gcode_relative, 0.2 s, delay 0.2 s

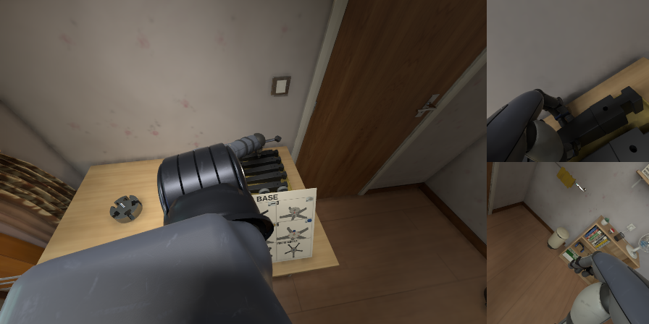R 462 -312 549, 0 0 -100, 100 0 0, 96, tips 15 -12 123, 21 106 124, 4 106 125, -13 107 122, -28 104 102. L 386 742 45, 10 -2 -99, -18 -98 0, 25, tips 15 -28 124, 23 -68 125, 7 -68 124, -9 -40 59, -21 -39 53. Base. Head 72 48. Camera 75 75 786, 21 63 -74, 95 -32 0

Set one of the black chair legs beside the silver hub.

T2 G91 G1 X-1.3 Y-0.8 Z22.0 A0.0 B0.0 C0.0 S10.5
